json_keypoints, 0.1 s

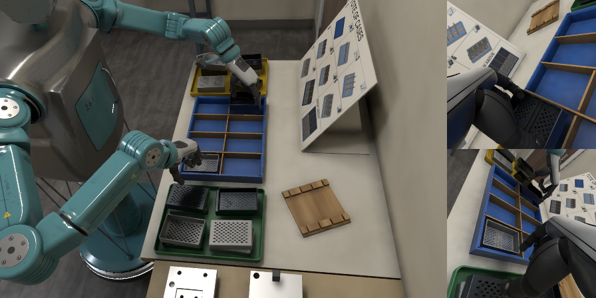R 438 -185 89, 8 -3 -100, 49 87 2, 37, tips 15 11 124, 15 82 125, 6 44 74. L 562 122 64, 0 0 -100, -89 45 0, 43, tips 17 -4 124, 20 -87 127, 5 -36 74. Base. Camera 647 -716 826, -13 63 -76, 99 11 -8
{"right": {"points": [428.5, -181.5, 208.1, 424.4, -209.6, 88.1, 452.2, -160.0, 89.0], "thumb": [15.0, 11.0, 124.5], "index": [15.2, 82.1, 125.2], "middle": [6.4, 43.6, 74.3]}, "left": {"points": [562.5, 121.5, 184.2, 534.3, 135.7, 64.2, 590.3, 107.3, 64.1], "thumb": [16.6, -3.7, 124.2], "index": [20.1, -87.3, 126.7], "middle": [5.3, -35.6, 73.9]}, "base": [0.0, 0.0, 0.000]}

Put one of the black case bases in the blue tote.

{"right": {"points": [422.1, -202.6, 204.8, 425.4, -232.2, 85.2, 444.9, -179.1, 85.9], "thumb": [15.1, 10.9, 124.4], "index": [15.2, 82.3, 125.2], "middle": [6.4, 44.3, 74.3]}, "left": {"points": [562.4, 122.1, 184.3, 530.2, 138.2, 64.3, 594.5, 105.7, 64.3], "thumb": [16.1, 3.1, 123.3], "index": [20.3, -93.4, 125.9], "middle": [5.2, -36.1, 73.6]}, "base": [0.1, 0.0, 0.000]}
